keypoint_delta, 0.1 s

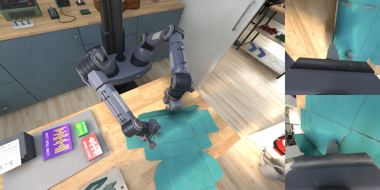R 163 697 239, 69 71 17, -55 65 -52, 0. L 206 626 352, 1 100 -2, 23 -2 -97, 0. Base. Camera 714, 8 82 57, 99 -10 0

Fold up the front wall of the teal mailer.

R502511502495503504495503505 L499507496500500501498499509 B500500500
